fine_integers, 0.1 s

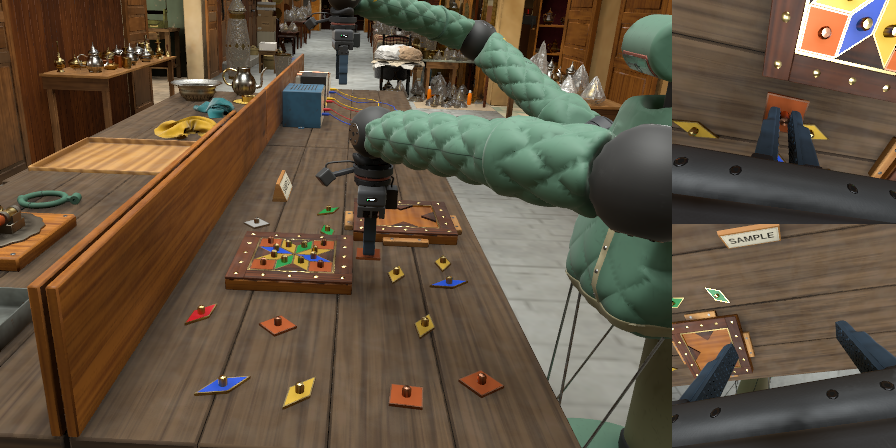R 686 -470 1130, 0 0 -100, 0 -100 0, 110. L 674 149 904, 0 0 -100, -13 -99 0, 11. Base. Camera 812 1147 1318, -7 -93 -35, -100 7 3
68638,-47033,113050,-31399,5,40,11000,67369,14856,90371,-31319,2006,23,1122,0,0,0

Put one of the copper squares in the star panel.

68624,-47025,113071,-31404,3,35,11000,66207,9810,90397,-31379,1919,12,0,1,-13,-3
